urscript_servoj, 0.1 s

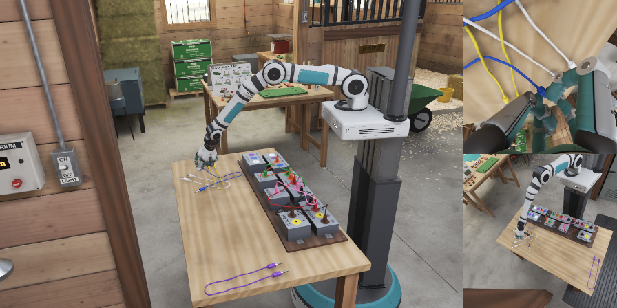R joints 7 73 66 -34 23 62, 778 -139 49, 31 -26 -91, 70 -58 41, 26, tips 0 28 99, 26 -8 108, 13 13 148, -12 12 147, -25 -9 108. Torso joints 882. Base. Camera 627 1520 891, 0 -91 -42, -100 3 -5
servoj([0.1171, 1.2751, 1.1598, -0.5878, 0.4079, 1.0847])
rq_move(213)
set_thumb([0.000, 0.028, 0.099])
set_index([0.026, -0.008, 0.108])
set_middle([0.013, 0.013, 0.148])
set_ring([-0.012, 0.012, 0.147])
set_little([-0.025, -0.009, 0.108])
set_torso([0.882])
set_base([0.000, 0.000, 0.0000])

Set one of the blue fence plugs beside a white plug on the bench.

servoj([0.1102, 1.3139, 1.0986, -0.6246, 0.4910, 1.2644])
rq_move(236)
set_middle([0.001, 0.010, 0.143])
set_ring([-0.002, 0.010, 0.143])
